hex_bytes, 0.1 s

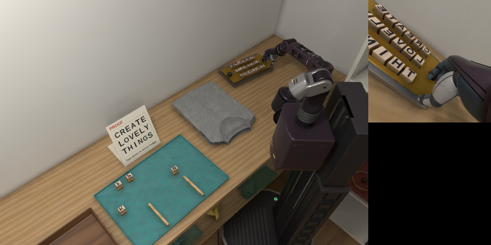R 475 1200 1456, 0 100 0, -52 0 85, 23, tips 12 14 104, 13 63 105, 6 37 62, -8 34 55, -18 32 50. Base. Camera 1246, 0 76 65, 100 -1 0

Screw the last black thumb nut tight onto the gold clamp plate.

8088197FE800800800ADB800800800800800800800800800800800800800800800800800800
